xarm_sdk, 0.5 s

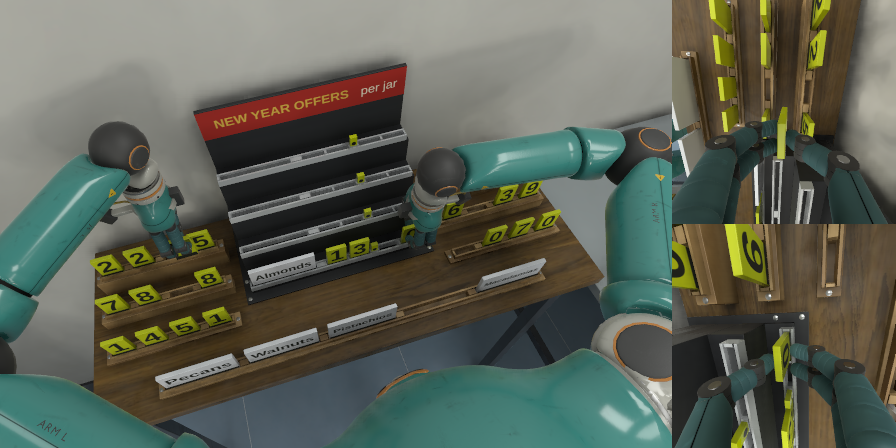R 466 -140 71, 20 -1 -98, -98 3 -20, 14, tips 0 -17 146, 12 14 146, -12 14 146. L 528 289 162, 2 1 -100, 100 -2 2, 3, tips 0 8 145, 12 -12 146, -12 -11 147. Base. Camera 56 124 803, 54 -14 -83, -31 -95 -4
right.set_servo_cartesian([466.2, -139.8, 70.6, -168.2, -0.3, -91.5])
right.set_gripper_position(97)
right.move_thumb(0.0, -17.2, 145.7)
right.move_index(11.5, 14.3, 146.4)
right.move_middle(-11.5, 14.4, 146.3)
left.set_servo_cartesian([528.4, 288.5, 162.3, 178.8, -0.4, 88.8])
left.set_gripper_position(18)
left.move_thumb(0.0, 8.2, 145.2)
left.move_index(11.5, -12.0, 146.1)
left.move_middle(-11.5, -11.1, 146.7)
base.move(0.0, 0.0, 0.0)

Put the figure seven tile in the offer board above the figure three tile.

right.set_servo_cartesian([459.9, -171.8, 103.2, -170.1, -0.2, -91.5])
right.set_gripper_position(160)
right.move_thumb(0.0, -21.4, 145.6)
right.move_index(11.5, 19.9, 146.4)
right.move_middle(-11.5, 19.2, 146.3)
left.set_servo_cartesian([482.8, 183.4, 185.4, 177.6, -0.2, 88.8])
left.set_gripper_position(0)
left.move_thumb(0.0, -5.7, 137.4)
left.move_index(11.5, -1.2, 141.5)
left.move_middle(-11.5, 1.6, 141.7)
base.move(-0.1, 0.1, 0.0)
